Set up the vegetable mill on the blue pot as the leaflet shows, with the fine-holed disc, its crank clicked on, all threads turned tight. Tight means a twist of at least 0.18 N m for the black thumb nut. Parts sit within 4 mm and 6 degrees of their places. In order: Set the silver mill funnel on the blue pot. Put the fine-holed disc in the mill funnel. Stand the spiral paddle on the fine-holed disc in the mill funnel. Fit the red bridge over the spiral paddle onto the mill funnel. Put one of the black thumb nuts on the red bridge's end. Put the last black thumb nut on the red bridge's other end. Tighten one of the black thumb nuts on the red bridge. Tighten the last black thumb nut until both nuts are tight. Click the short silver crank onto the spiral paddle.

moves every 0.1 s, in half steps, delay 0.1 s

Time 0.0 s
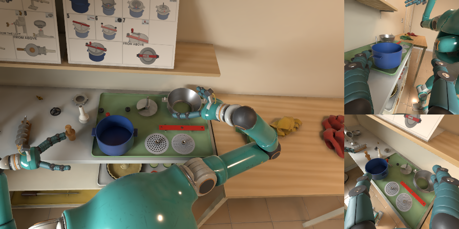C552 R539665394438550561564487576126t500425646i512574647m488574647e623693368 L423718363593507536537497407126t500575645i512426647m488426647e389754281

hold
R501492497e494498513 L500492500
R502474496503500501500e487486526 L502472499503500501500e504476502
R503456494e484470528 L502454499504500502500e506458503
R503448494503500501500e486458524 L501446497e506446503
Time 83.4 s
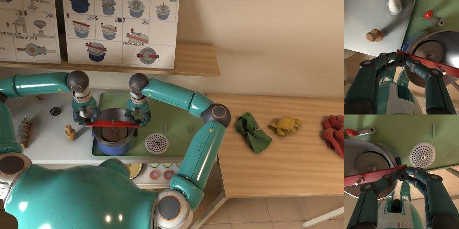C552 R492712402500600500598500481015t500483645i512516646m488516646e559652368 L440712398500600500598500520015t500517645i512484646m488485646e367669388

R503500501500618500500t500508497i500494498m500496499e497478495 L498504497500618500500e495484496
R503500501500618500500 L498504497500618500500
R503500501499618498500t500509497m500495498 L496504498500620500500
R503500501499618498500t500510497i500493498m500494498 L496504498498620501500
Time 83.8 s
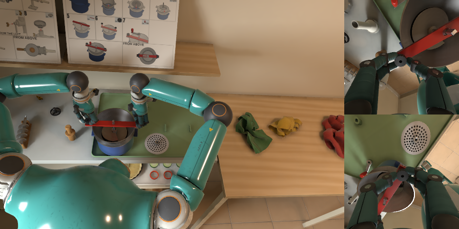C552 R492712402500600500538500407016t500483645i512516646m488516646e558647367 L440712397500600501571500429015t500516645i512484646m488485646e367669388

R502500499499618498500t500511496i500492498m500493498 L497504499498618501500e497504499
R502500499499618498500t500509497i500493498m500494498 L496504500500618500500
R502500499499616498500t500510496i500492497m500493498 L496504500500618500500
R502500499500616500500t500509497m500494498e494476494 L496504500498618501500e495490496
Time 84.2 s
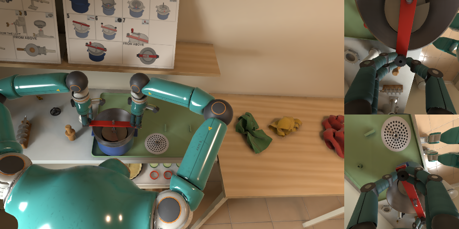C552 R493712402500600500464500407015t500484645i512516647m488516646e558644367 L439712398500600501503501400015t500516645i512484646m488485646e367670387

R502500499500618500500t500507497i500494498m500495498 L497504502498620501500
R501500497500618500500 L497504502500618500500
R499500498499618498500 L497504502500618500500
R500500500499610498500t500505498i500495499m500496499 L499504503500610500500t500492497i500506498m500506498e500504500
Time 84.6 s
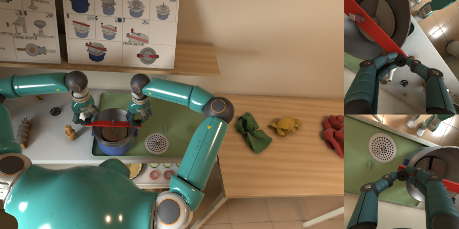C552 R493712402500600500405500468016t500484645i512516647m488517646e557639365 L439712398500600500425501434015t500516645i512483646m488485646e366669387

R500500500500566500500t500502500i500498500m500499500 L498504501498566501500t500498499i500502499m500502499
R500500500500512500500t500499500i500501500m500501500 L498502501498512501500t500501500i500499500m500499500
R499500503500450500500t500498500i500502500m500502500 L499504498500450500500t500502500i500498500m500498500
R499500503500404500500t500497500i500503500m500504500 L501504497500404500500t500503500i500497500m500497500
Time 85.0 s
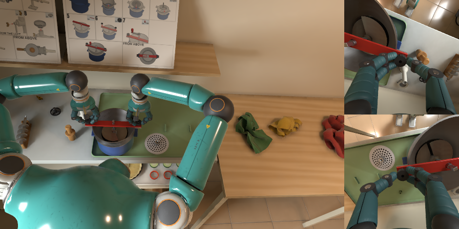C552 R493712402500600500400500491019t500482646i512518647m488518647e556638365 L439712398500600500411500454018t500518645i512482646m488483646e366669387

R498500501500384500500t500496500i500504500m500505500 L501502497501384502500t500504500i500496500m500496500
R498500501501382502500t500495500i500505500m500506500e506518506 L502500499501382502500t500505500i500495500m500495500
R498500501501380502500m500503500 L502498499500380500500m500495500
R500502500500380500500 L503498501500380500500i500498501m500497500e499486498
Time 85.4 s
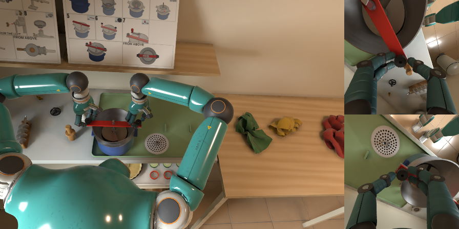C552 R493712402500600500442500419029t500477646i512522647m488523647e557642366 L439713397500600500477500403028t500523645i512477646m488478647e366668387

R498500501500380500500 L503500501500380500500m500499500
R498500501501380502500i500500499 L503500501500380500500
R497502499500380500500 L500502500500380500500
R498500501500380500500 L501500502500380500500e497486499
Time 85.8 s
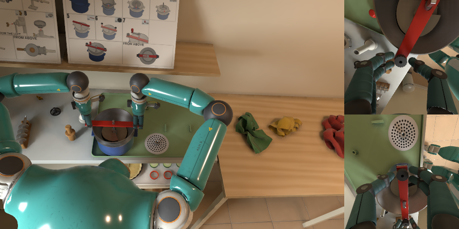C552 R492712402500600500527500404030t500476646i512523647m488523647e558647367 L440713398500600500562500421030t500524645i512477647m488477647e367666387

R497500499500380500500e502514503 L501500502500380500500
R499502498501382502500 L501500502500380500500
R499498498501382502500 L501498502503382501500
R501504497498380501500 L498504501500380500500
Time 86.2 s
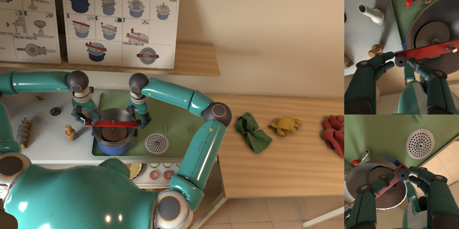C552 R492711402500600501586500450030t500476646i512523646m488523647e559649368 L440712398500600500599500487030t500524645i512477647m488477647e366663387

R500500500500380500500 L499500503500382500500
R500500500501382502500e502510503 L499500503500382500500
R501500497500380500500 L500500500500380500500e499486498
R501500497500380500500 L498500501500380500500
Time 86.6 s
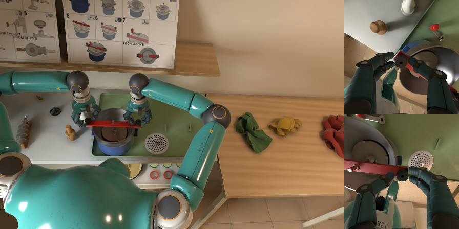C552 R492712402500600500594500535030t500476646i512523646m488523647e559653369 L440713398500600500573500568030t500524645i512477647m488477647e366662386

R501498497501382502500 L498498501500380500500
R502502499500382500500 L497502499498380501500
R503500501500380500500 L498500501500380500500
R500500500498380501500 L498500501500380500500e497484495
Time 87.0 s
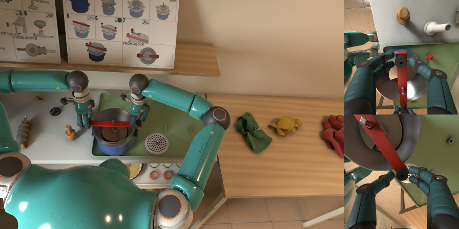C552 R492712401500600500533500594030t500476646i512523646m488523647e560656369 L439713398500600500493500600030t500524645i512477647m488477647e366660386

R500500500500380500500 L499500498500380500500
R503500501501380502500e503506501 L499498498501386502500
R503502501501380502500 L499502498500414500500
R501500502500390500500 L499500498500450500500
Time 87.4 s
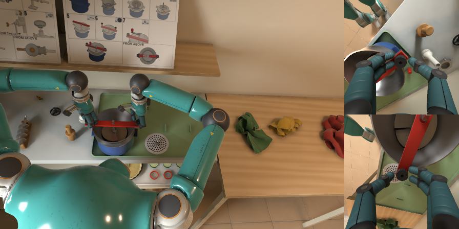C552 R493712401500600500447500585030t500476646i512523646m488523647e560658369 L439713398500600500421500561030t500524645i512477647m488477647e365657385

R500500500500430500500 L499498498500478500500
R500500500 L500500500
R500500500500496500500
hold
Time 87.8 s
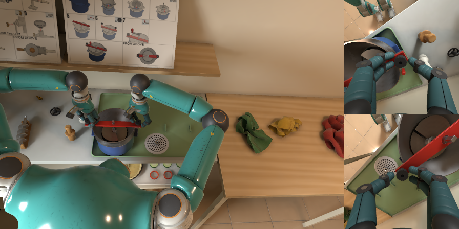C552 R493712402500600500417500556030t500476646i512523646m488523647e560660370 L439713398500600500413500548030t500524645i512477647m488477647e365657385

Rt500504500i500497500m500496500 Lt500497500i500505500m500504500
R500500500500502500500t500505500i500496500m500495500 L500498500500502500500t500496500m500505500
R501500497500504500500t500505500m500495500 L501494502500504500500i500505500m500505500
R501500497500506500500t500505500i500496500m500495500 L501494502500506500500t500496500i500506500m500505500
R500500500500508500500t500505500i500496500m500495500 L500498500500508500500t500496501i500505500m500505500
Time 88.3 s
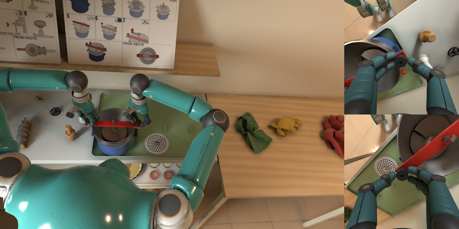C552 R493712401500600500418500557022t500480646i512520646m488519647e560660370 L439712398500600500413500550022t500520645i512481647m488480647e365656385

R500500500500514500500t500505500i500496500m500499500 L500500500500512500500t500496501i500506500m500501500
R500500500500524500500t500500499i500496501 L500500500500524500500t500499499i500502499m500502499
R500500500500560500500t500503499i500499500m500496499 L500502500500558500500t500495498i500505498m500505498
R497500499500596500500t500507497i500496498m500492497 L501502502500592500500t500492496i500508497m500508497
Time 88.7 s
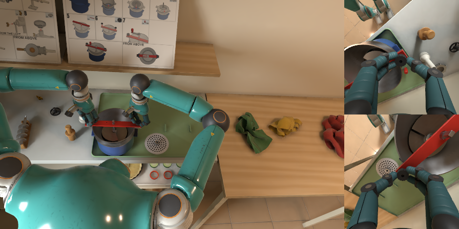C552 R493711401500600500424500565018t500483646i512517647m488519647e560660369 L439712398500600500419500559018t500518646i512484648m488482647e366657385

R497500499499614498500t500509497i500496498e498484497 L501500502500608500500t500493497i500506498m500506498e501506502
R498500501499618498500i500496498m500494498 L503500501500610500500t500493497i500506498m500507498
R498500501500618500500t500508497i500495498m500494498 L502500499500612500500
R500500500500616500500 L502500499500612500500
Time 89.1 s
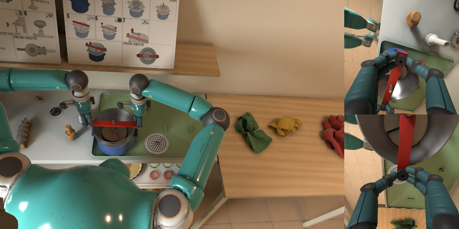C552 R492712401500600500493500600016t500484645i512516646m488517647e560657369 L439712398500600500480500598017t500518645i512484647m488483646e366659386

R500500500500618500500 L502500499500612500500m500506498
R498500501500620500500e498482497 L502500499500612500500
R498500501500618500500t500509497m500493498 L502500499500612500500
R500500500499618498500 L501500497500612500500
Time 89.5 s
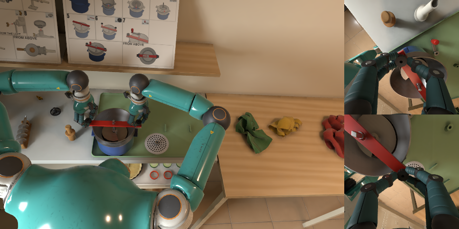C552 R492712401500600500571500570016t500484645i512516646m488517647e560655369 L440712398500600500559500581017t500518645i512485647m488484646e366661386

R500500500499618498500i500494498 L501500497500612500500e501504502
R500500500500616500500 L499500498500610500500
R501500502500618500500t500509497m500492498 L499500498500612500500
R501500502499618498500e495480496 L499500498500612500500
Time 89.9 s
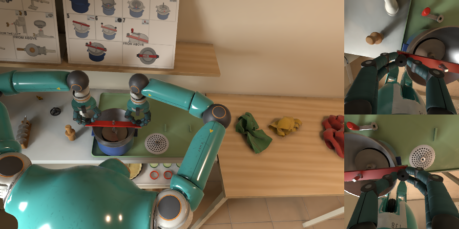C552 R492712402500600500600500490015t500484645i512516646m488517647e559652368 L440712398500600500599500511017t500518645i512485647m488484646e366663387

R501500502499618498500 L499500498500612500500
R501500502500616500500t500510496i500493498m500491497 L499500498500610500500
R503500501500616500500 L499500498500610500500
R502500499499616498500t500510496 L499500498500612500500
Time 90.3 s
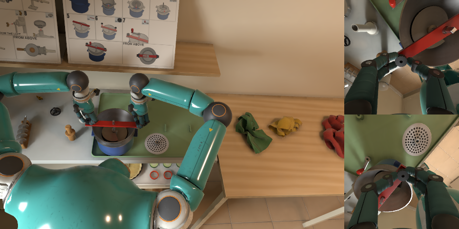C552 R492712402500600500556500417015t500484645i512516646m488517647e559648367 L440712398500600500575500434017t500518645i512485647m488484646e367665387

R500500500499616498500i500493497e495476496 L499500498500612500500
R500500500499618498500 L497500499498612501500e498504501
R502500499500618500500 L497500499498610501500
R502500499502618499500 L497498499499612498500t500491497i500506498
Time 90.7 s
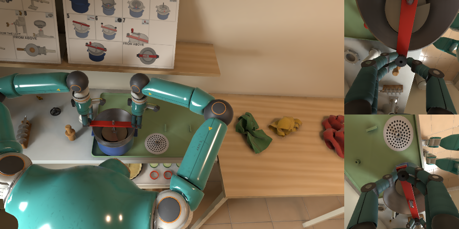C552 R493712402500600500473500404015t500484645i512516646m488517647e558644367 L440712398500600500503500400016t500518645i512485647m488484646e367667387

R502500499499618498500 L498500501499612498500
R499500498499618498500 L498500501500610500500
R500500500499618498500 L499500503500612500500i500507498m500507498
R499500498500608500500t500508497i500494498m500493498 L499500503500602500500t500493498i500505499m500505499
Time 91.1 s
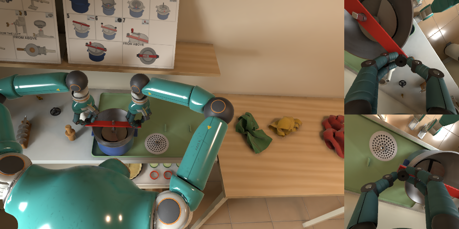C552 R493712402500600500409500459015t500484645i512516646m488517647e557640365 L439712398500600500428500431016t500518645i512485647m488483646e367670387

R500500500500566500500t500503499i500498499m500498499 L500500500500562500500t500498499i500502499m500502499
R500500500500510500500t500499500i500501500m500501500 L500500500500510500500t500501500i500499500m500499500
R501500502500450500500t500498500i500502500m500502500 L502500499500450500500t500502500i500498500m500498500e497490499
R501500502500404500500t500497500i500503500m500503500 L502500499500404500500t500503500i500496500m500497500
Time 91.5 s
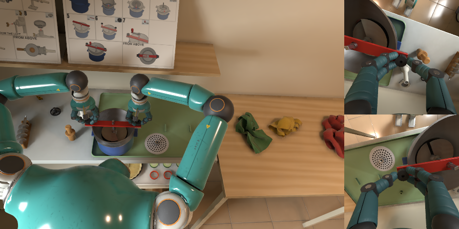C552 R493712402500600500400500505017t500483645i512517646m488518647e556637365 L439712398500600500405500469018t500519645i512484647m488483646e367671388

R501500502500386500500t500496500i500504500m500505500e506518506 L502500499500386500500t500504500i500495500m500496500
R498500501501380502500t500493500i500506500m500505500 L500500500500380500500
R498500501501382502500t500495500m500503500 L500500500500382500500i500496500m500497500
R498500501500380500500i500502501 L502498499500380500500i500497500
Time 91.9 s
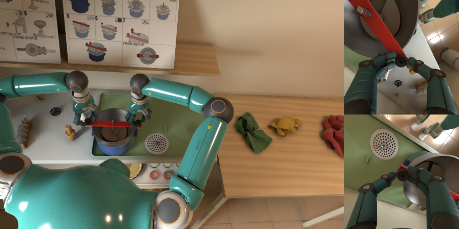C552 R493712402500600500433500426028t500478646i512522646m488523647e558643366 L439712398500600500465500406027t500523645i512480647m488479647e366668387

R498500501500380500500 L502498499500380500500e502484499
R497500499500380500500i500499500 L502500499500380500500
R497500499500380500500e502514503 L502500499500380500500t500501500
R497500499500382500500 L501500502500382500500
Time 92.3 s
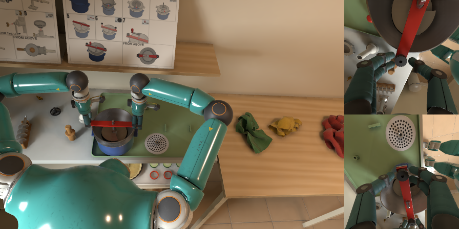C552 R492712402500600500504500400031t500476646i512524647m488523647e558646367 L440712398500600500541500409029t500523645i512477647m488477647e366666387

R499500498501380502500 L501500502500382500500
R499502498499380503500 L501502502498382501500
R500500500500382500500 L501500502498380501500e501484497
R499500498500382500500 L499500503501380502500
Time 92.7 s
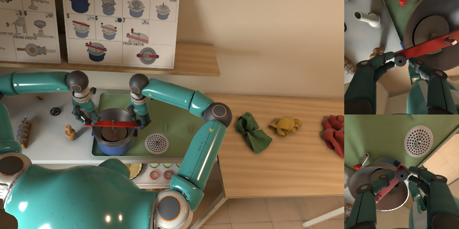C552 R492712402500600500580500440030t500476646i512523646m488523647e559650368 L440712398500600500596500473030t500524645i512477647m488477647e367665387

R499500498501382502500 L499498503501380502500
R499502498501380502500e504512502 L498502501500380500500
R502500499500380500500 L499500503500382500500
R502498499500380500500 L498500501500382500500
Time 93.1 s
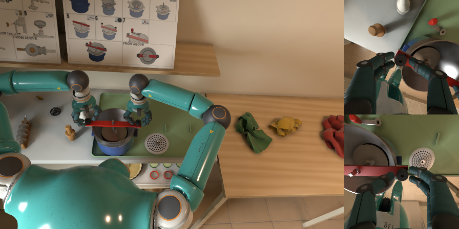C552 R492712401500600500597500524030t500476646i512523646m488523647e559653368 L440712398500600500582500558030t500524645i512477647m488477647e366662386

R502500499501382502500 L498500501500382500500e498484497
R502500499501380502500 L500500500500380500500
R502500499500380500500e501508502 L499498498501380502500
R500498500500382500500 L497498499501380502500
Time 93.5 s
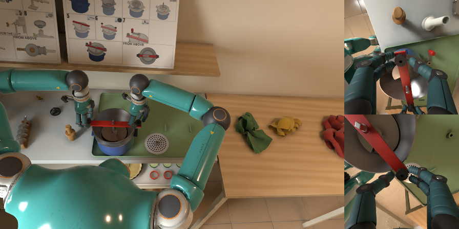C552 R492712401500600500542500591030t500476646i512523646m488523647e560657369 L440712398500600500507500600030t500524645i512477647m488477647e366659386

R500500500500382500500 L497500499500382500500
R503502501500380500500 L499502498500382500500
R503500501501382502500 L499500498500382500500
R501500502500388500500 L500500500500388500500e500484496
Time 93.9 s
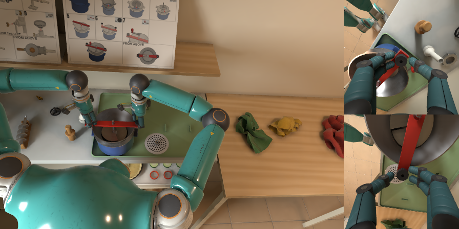C552 R493712401500600500457500590030t500476646i512523646m488523647e560659369 L439712398500600500428500569030t500524645i512477647m488477647e366657385

R500500500500430500500 L500500500500430500500
R500500500500474500500 L500500500500474500500
hold
L500500500
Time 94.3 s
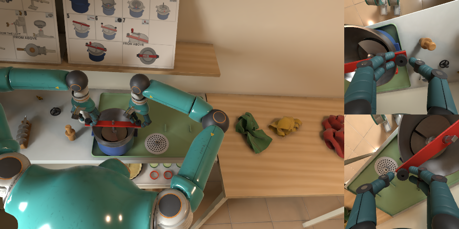C552 R493712401500600500417500555030t500476646i512523646m488523647e560660369 L439712398500600500402500522030t500524645i512477647m488477647e366655385

R500500500t500504500i500496500m500495500 Lt500497500i500505500m500504500
R499500498500504500500t500505500i500495500m500494500 L497500499500502500500t500496500i500506500m500505500
Rt500505500m500494500 L497500499500504500500t500496500m500505500
R497500499500506500500t500505500i500495500m500494500 L497500499500506500500t500496500i500506500m500505500
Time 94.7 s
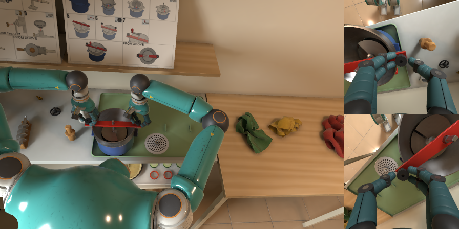C552 R493712401500600500418500557023t500479646i512520646m488520647e560660370 L439712398500600500403500522023t500521645i512481647m488481647e365655385

R497500499500508500500t500505500i500495500m500499499 L500500500500508500500t500496500i500506500m500505500
R499500498500512500500t500505500i500495500 L500500500500512500500t500496501i500501500m500501500
R500500500500524500500t500500499i500498500 L500500500500524500500t500498500
R500500500500560500500t500504498i500498499m500493498 L498500501500560500500t500497499i500505498m500504499
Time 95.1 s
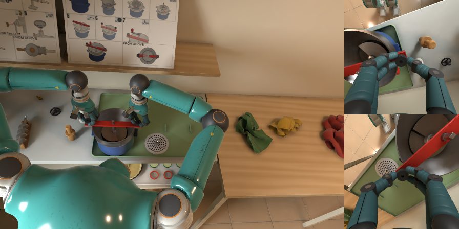C552 R493712401500600500422500563018t500483646i512516647m488519647e560660370 L439712398500600500405500530018t500518646i512484648m488483647e365656385

R499502498500598500500t500508497i500495498m500490498e501486497 L500502500500598500500t500493497i500509497m500507498
R499500498500614500500t500507498i500496499m500493499 L501502502500614500500
R500500500499616498500t500507497i500495498 L501500502500616500500m500507497
R500500500499618498500t500508497i500494498m500493498 L501500502500618500500t500493497m500507497
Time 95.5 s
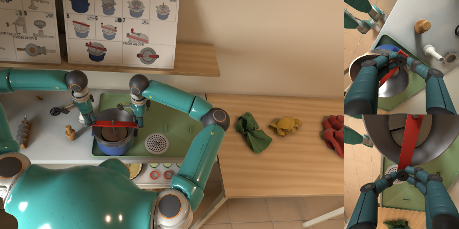C552 R492712401500600500481500598016t500483645i512516647m488517647e560658369 L439712398500600500447500585016t500517645i512485647m488484647e365658385

R500500500500618500500m500492498 L502500499500618500500
R500500500500618500500t500509496i500493497m500491497e501484497 L502500499500618500500t500492497e502506503
R500500500500618500500t500510496 L502500499500618500500m500506498
R500500500500618500500 L502500499500616500500
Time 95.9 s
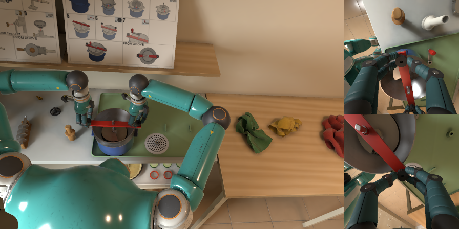C552 R492712401500600500571500570015t500483645i512515646m488516647e560655369 L439712398500600500541500591015t500518645i512486647m488484646e366660386

R500500500499618498500 L502500499500616500500
R499500503499616498500 L501500497500616500500
R499500503500616500500e497480495 L501500497500616500500t500491496m500507498e500506500
R501500502500618500500 L501500497500618500500
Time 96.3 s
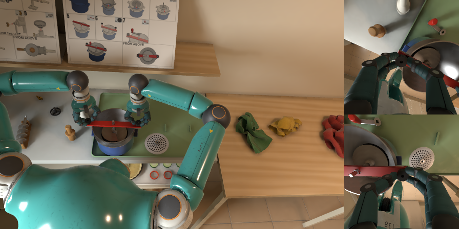C552 R492712401500600500600500502015t500483645i512515646m488516647e559653369 L440712398500600500592500539015t500518645i512486647m488485646e366663387

R501500502500620500500 L501500497499618498500t500490496i500507497
R500500500500618500500 L499500498499618498500
R500500500500618500500 L499500498500618500500i500508497
R500500500499618498500 L499500498500618500500
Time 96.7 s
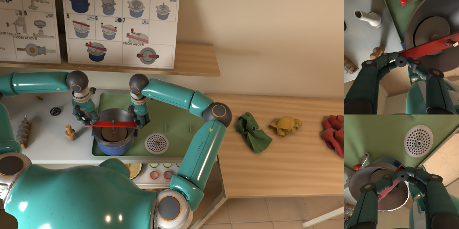C552 R492712402500600500565500424015t500483645i512515646m488516647e559649368 L440712398500600500589500454015t500518645i512486646m488485646e366665387

R500500500499618498500e495478496 L499500498500618500500e500504500
R500500500499618498500 L497500499500618500500
R500500500500618500500 L497498499500618500500
R500500500500618500500 L497500499499618498500
